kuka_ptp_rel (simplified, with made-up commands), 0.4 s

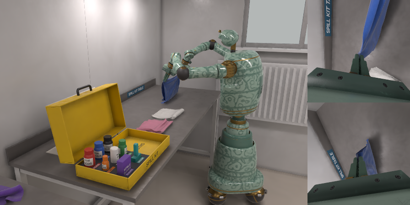R joints 126 29 -117 103 -117 76 -36, 573 -130 187, 44 0 -90, -90 1 -44, 3. L joints 95 39 -73 103 104 -114 8, 578 180 200, 44 1 -90, -90 -1 -44, 2. Torso joints 289. Base. Camera -260 2138 667, 41 -86 -30, -90 -43 -1

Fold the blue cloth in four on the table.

R: PTP_REL {A1 -0.48, A2 0.43, A3 -2.03, A4 3.90, A5 -3.01, A6 -2.26, A7 5.03}
R: GRIP(0.1)
L: PTP_REL {A1 -3.54, A2 2.24, A3 -0.96, A4 5.35, A5 -4.27, A6 2.23, A7 2.21}
L: GRIP(0.0)
